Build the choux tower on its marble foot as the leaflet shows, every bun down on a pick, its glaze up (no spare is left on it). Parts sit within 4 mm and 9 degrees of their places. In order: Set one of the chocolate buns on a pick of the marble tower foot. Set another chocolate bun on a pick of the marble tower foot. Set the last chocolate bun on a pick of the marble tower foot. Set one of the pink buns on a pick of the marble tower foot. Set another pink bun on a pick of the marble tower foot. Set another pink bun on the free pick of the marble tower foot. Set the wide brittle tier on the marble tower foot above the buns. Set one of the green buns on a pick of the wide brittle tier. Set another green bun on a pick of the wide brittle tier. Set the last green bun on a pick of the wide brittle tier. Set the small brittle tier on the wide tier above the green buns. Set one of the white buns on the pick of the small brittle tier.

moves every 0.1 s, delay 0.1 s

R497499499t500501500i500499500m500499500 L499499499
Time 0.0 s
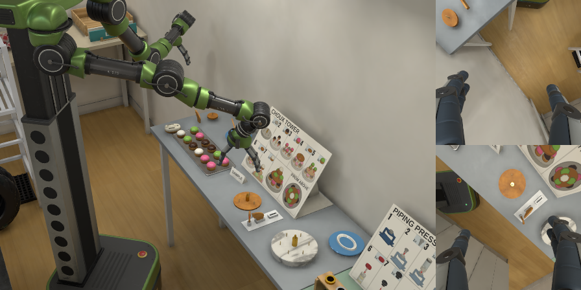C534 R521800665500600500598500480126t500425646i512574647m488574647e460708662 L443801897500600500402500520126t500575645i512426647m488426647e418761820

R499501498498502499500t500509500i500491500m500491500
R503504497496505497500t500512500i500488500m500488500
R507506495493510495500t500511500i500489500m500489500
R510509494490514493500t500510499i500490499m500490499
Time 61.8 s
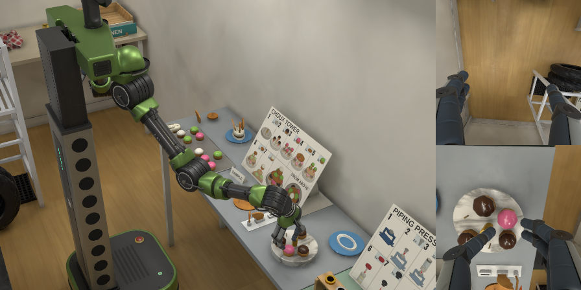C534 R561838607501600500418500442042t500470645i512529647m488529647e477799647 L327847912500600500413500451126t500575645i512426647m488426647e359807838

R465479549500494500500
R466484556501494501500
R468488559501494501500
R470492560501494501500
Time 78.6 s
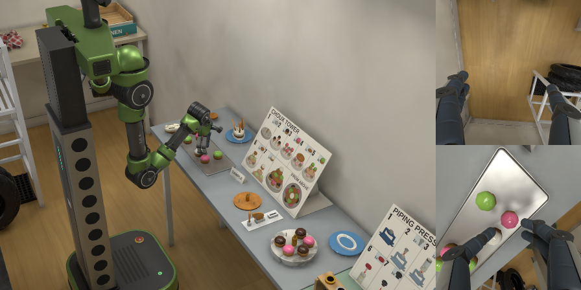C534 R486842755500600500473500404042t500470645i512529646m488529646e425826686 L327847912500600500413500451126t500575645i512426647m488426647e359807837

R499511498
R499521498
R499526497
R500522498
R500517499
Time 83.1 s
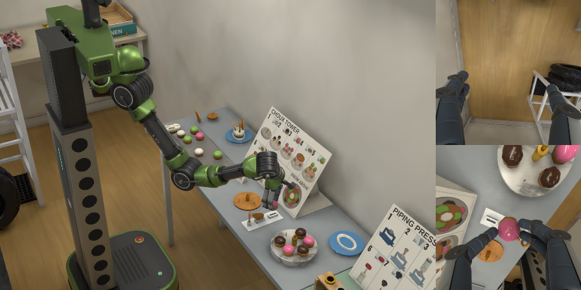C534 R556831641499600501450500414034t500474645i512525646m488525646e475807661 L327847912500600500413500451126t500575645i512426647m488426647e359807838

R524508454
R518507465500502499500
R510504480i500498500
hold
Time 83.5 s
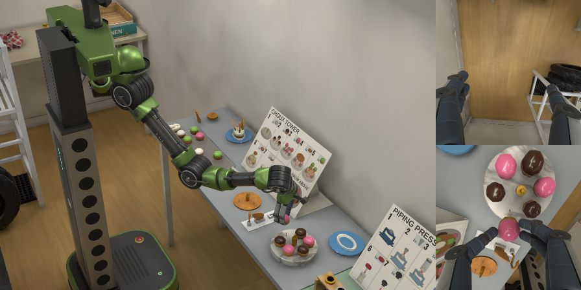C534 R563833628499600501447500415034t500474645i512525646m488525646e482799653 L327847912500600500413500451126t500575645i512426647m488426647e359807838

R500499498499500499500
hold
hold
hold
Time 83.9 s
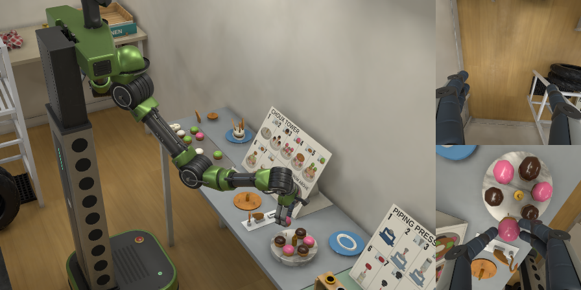C534 R564833627500600500447500415034t500474645i512525646m488525646e482799653 L327847912500600500413500451126t500575645i512426647m488426647e359807838

hold
hold
hold
R499500501
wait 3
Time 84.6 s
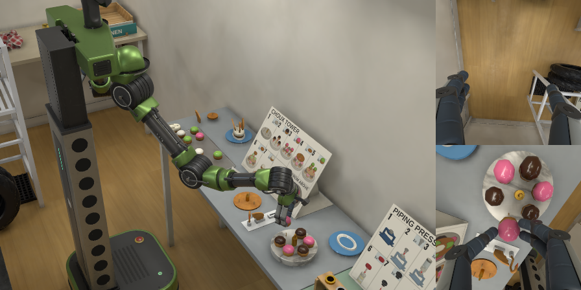C534 R564834628500600500447500415034t500474645i512525646m488525646e482799653 L327847912500600500413500451126t500575645i512426647m488426647e359807837

R503511498
R506522496
R505526497
R502523498
R500518499
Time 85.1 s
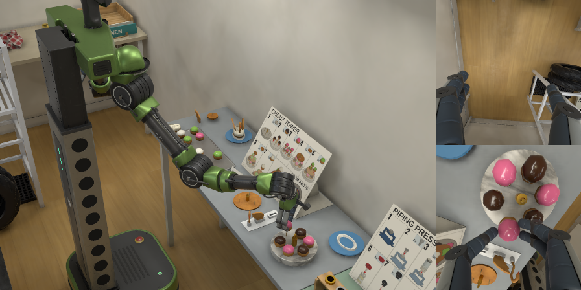C534 R566840627500600500447500415034t500474645i512525646m488525646e482799653 L327847912500600500413500451126t500575645i512426647m488426647e359807838

R499514500
R499510500
R499508500
Rt500502500
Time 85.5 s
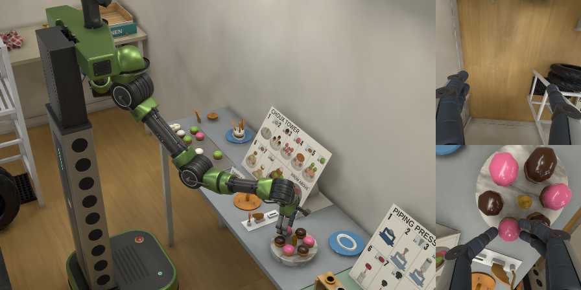C534 R566846627500600500447500415034t500474645i512525646m488525646e481800653 L327847912500600500413500451126t500575645i512426647m488426647e359807837

hold
hold
Rm500498500
hold
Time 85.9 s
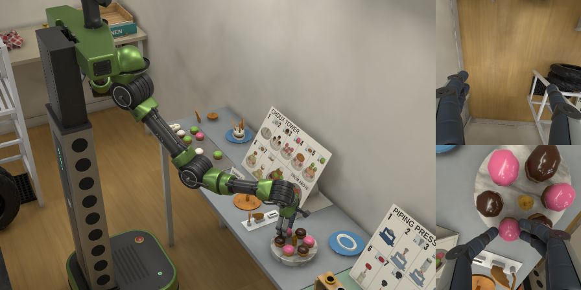C534 R565846627500600500447500415033t500475645i512525646m488525646e481800654 L327847912500600500413500451126t500575645i512426647m488426647e359807837

hold
Rt500501500i500499500m500499500
Rt500499500i500501500m500501500
Rt500497500i500502500m500503500
Rt500497500i500503500m500504500
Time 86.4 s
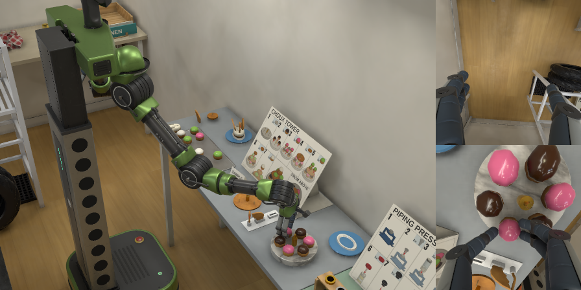C534 R565846627500600500447500415035t500474645i512526646m488526646e481800654 L327847912500600500413500451126t500575645i512426647m488426647e359807838

Rt500497500m500502500
Rm500501500
Ri500501500
R499498499t500499500i500501500m500501500
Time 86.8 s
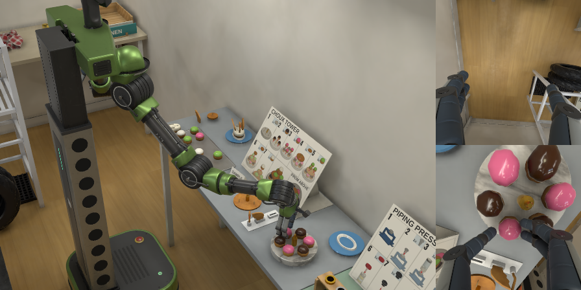C534 R566846627500600500447500415040t500471645i512528646m488528646e481800654 L327847912500600500413500451126t500575645i512426647m488426647e359807838

R499490499
R498481502
R494477514500503500500
R488478529500507500500
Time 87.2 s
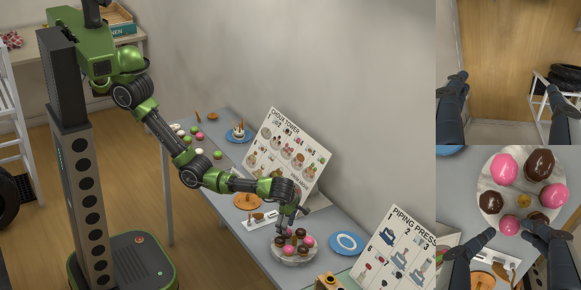C534 R565841628500600500447500415041t500470645i512529646m488529646e481800654 L327847912500600500413500451126t500575645i512426647m488426647e359807837

R481480543500510500500
R478481552500512500500
R475484556501513500500
R473487557501513500500
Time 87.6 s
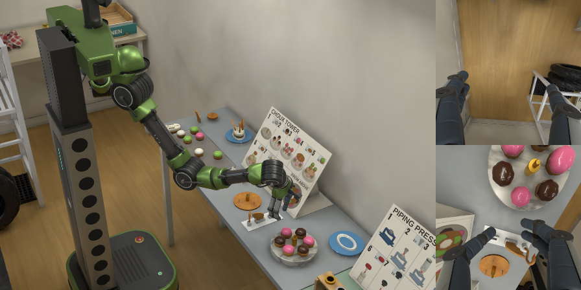C534 R558835645500600500436500424042t500470645i512529646m488529646e473810664 L327847912500600500413500451126t500575645i512426647m488426647e359807837

R471490556501513500500
R470494555500513501500
R467500554500514501500
R465506552501514501500
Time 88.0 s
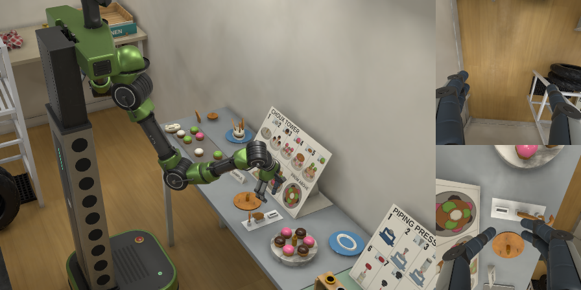C534 R547832665500600499424500435042t500470645i512529646m488529646e461818675 L327847912500600500413500451126t500575645i512426647m488426647e359807837

R464513549501514500500
R465518546501513500500
R471520538500511500500
R479519527500508500500
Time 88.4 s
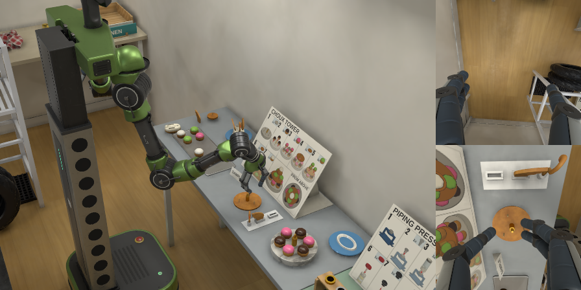C534 R535838682500600500414500449042t500470645i512529646m488529646e445824683 L327847912500600500413500451126t500575645i512426647m488426647e359807837

R488513514500505500500
hold
hold
R500500499
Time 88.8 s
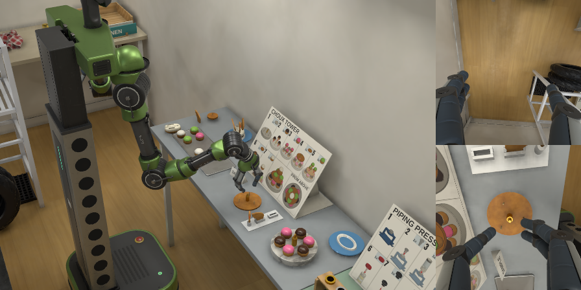C534 R532841686500600500412500453042t500470645i512529646m488529646e440825684 L327847912500600500413500451126t500575645i512426647m488426647e359807838

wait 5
R500501498
hold
hold
hold
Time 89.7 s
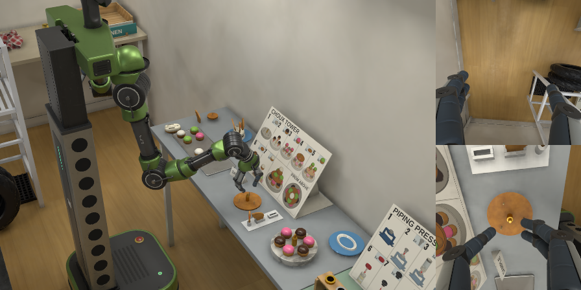C534 R532841686500600500412500452042t500470645i512529646m488529646e440825684 L327847912500600500413500451126t500575645i512426647m488426647e359807838

R500509498t500504500i500496500m500496500
R500519497t500505500m500490500
R499523497i500495500m500496500
R499521498t500505500i500496500m500495500
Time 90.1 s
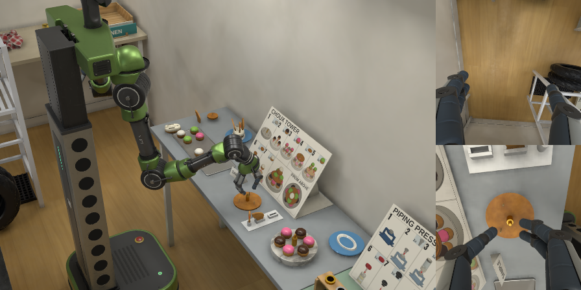C534 R532846685500600500412500452033t500474645i512525646m488522646e438825684 L327847912500600500413500451126t500575645i512426647m488426647e359807838

R500517499t500504500i500496500m500497500
R500515499t500504500i500496500
R500513499t500501500i500499500m500499500
R499510499t500503499i500498499m500498499
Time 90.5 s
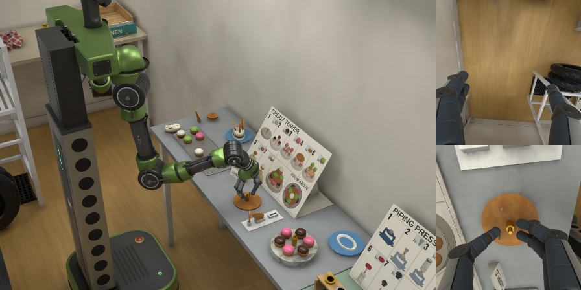C534 R532852685500600500412500452025t500478645i512521646m488520646e436825685 L327847912500600500413500451126t500575645i512426647m488426647e359807838

R500506499t500501500i500499500m500499500
Rt500503500i500498500m500498500
Rt500502500
Rt500500501m500500501
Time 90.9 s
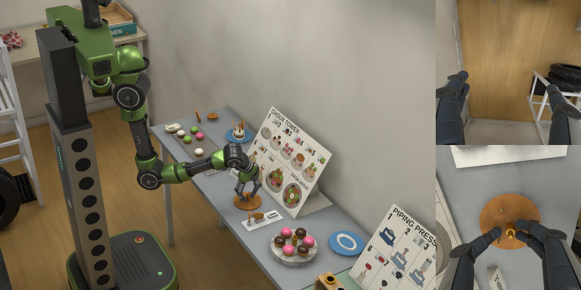C534 R532854686500600500412500452022t500480646i512519646m488519647e435825685 L327847912500600500413500451126t500575645i512426647m488426647e359807838

Rm500501500
Rt500503500i500497500m500497500
Rt500505500i500496501m500495500
Rt500506500
Rt500505500i500496500m500495500
R499500499t500505500i500494500m500495500
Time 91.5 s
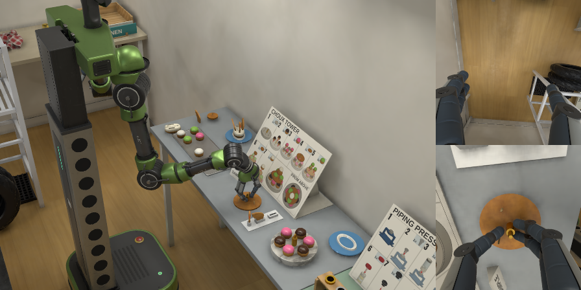C534 R532854686500600500412500452012t500486646i512516647m488514647e435825685 L327847912500600500413500451126t500575645i512426647m488426647e359807838

Rt500505500i500494500m500495500
Rt500505500i500495500m500495500
Rt500500499i500500499m500495500
Rt500503498i500497498m500498499
Rt500506497i500494498m500497498
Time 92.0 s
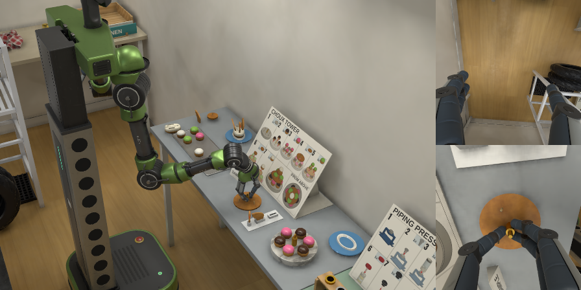C534 R532854686500600500412500452006t500488646i512513647m488509647e435825685 L327847912500600500413500451126t500575645i512426647m488426647e359807838

R500499499t500508497
R500496499t500507498
R500490499501500500500m500497499
R500477501i500494498m500496498
R501463503500499500500t500505498
